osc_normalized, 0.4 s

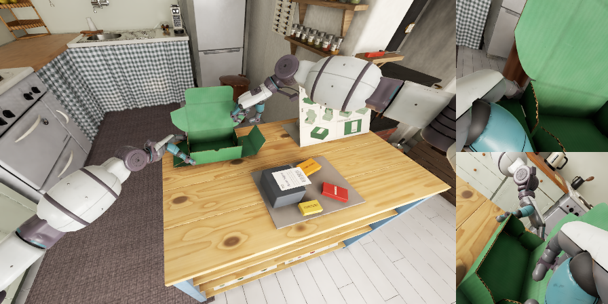R 794 -221 148, 16 12 -98, 5 99 13, 17, tips 24 31 133, 26 82 136, 9 55 90. L 793 24 27, -5 -82 -56, -100 5 2, 119, tips 43 33 143, 30 -142 148, 8 -133 151. Base. Head -13 45. Camera 221 -18 572, 69 -16 -71, -22 -97 0

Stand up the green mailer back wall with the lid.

[-0.102, -0.226, 0.142, 0.150, 0.199, -0.015, 0.76, 0.000, 0.017, 0.002, 0.000, 0.000, 0.000, -0.001, -0.002, 0.006, 0.000, 0.000, 0.000, 0.000, 0.000, 0.000, -1.00, 0.000, 0.000, 0.000, 0.000, 0.000, 0.000, 0.000, 0.000, 0.000, 0.000, 0.000, 0.000, 0.000, 0.000]
